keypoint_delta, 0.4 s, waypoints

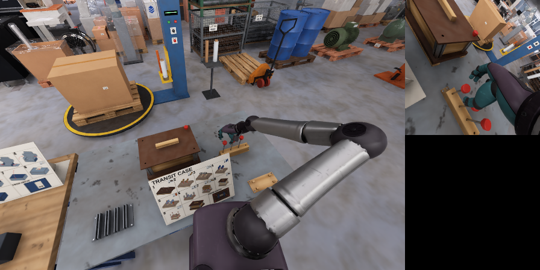R 144 691 528, 0 100 0, -78 0 63, 50, tips 15 14 124, 24 80 126, 6 79 125, -10 41 66, -22 39 60. Base. Camera 1700, 0 77 63, 100 0 0

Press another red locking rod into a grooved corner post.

R498513502491501504507500491t500505500i500494499m500496500r500500499l500500499
